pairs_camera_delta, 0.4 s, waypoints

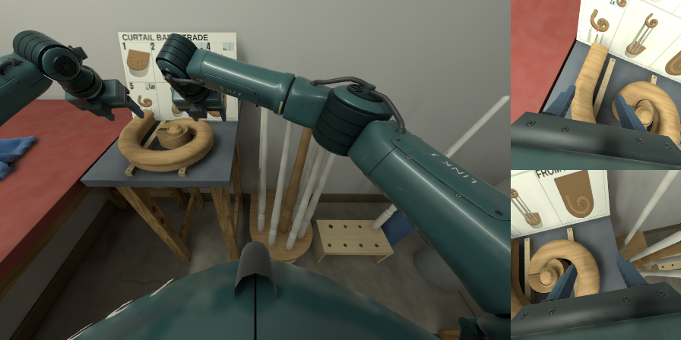R -133 -156 520, 0 18 98, 100 -1 0, 72. L -377 -160 517, -8 18 98, 99 -11 10, 72. Base. Head 0 46. Camera 1037, 0 -70 -72

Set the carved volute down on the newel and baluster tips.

R: position x=+0 y=+0 z=+0 | L: position x=+0 y=+0 z=+0 | base forward=+0 left=+28 turn_left=+0.0
